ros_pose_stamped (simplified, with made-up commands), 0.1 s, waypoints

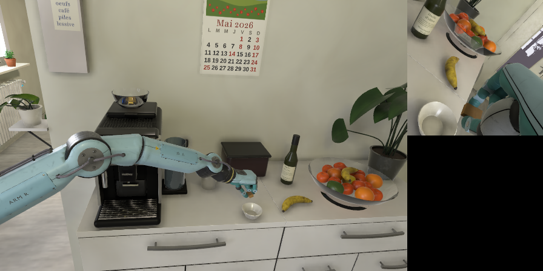R 1085 287 125, 37 6 -93, 91 16 37, 4, tips 15 33 124, 15 61 126, 6 44 65, -10 42 58, -22 41 52. Camera 760 -503 707, 15 91 -39, 99 -14 6
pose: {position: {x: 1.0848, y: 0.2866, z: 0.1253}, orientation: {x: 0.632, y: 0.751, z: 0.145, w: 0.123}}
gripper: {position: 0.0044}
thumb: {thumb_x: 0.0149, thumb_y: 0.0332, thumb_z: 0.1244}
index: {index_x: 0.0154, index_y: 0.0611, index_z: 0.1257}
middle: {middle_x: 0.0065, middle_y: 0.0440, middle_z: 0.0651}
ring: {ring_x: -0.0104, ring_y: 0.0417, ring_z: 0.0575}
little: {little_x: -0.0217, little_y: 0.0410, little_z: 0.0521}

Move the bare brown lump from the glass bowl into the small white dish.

pose: {position: {x: 1.0839, y: 0.2863, z: 0.0872}, orientation: {x: 0.633, y: 0.751, z: 0.144, w: 0.123}}
gripper: {position: 0.0000}
thumb: {thumb_x: 0.0150, thumb_y: 0.0414, thumb_z: 0.1225}
index: {index_x: 0.0163, index_y: 0.0534, index_z: 0.1236}
middle: {middle_x: 0.0064, middle_y: 0.0440, middle_z: 0.0649}
ring: {ring_x: -0.0097, ring_y: 0.0411, ring_z: 0.0581}
little: {little_x: -0.0212, little_y: 0.0406, little_z: 0.0521}
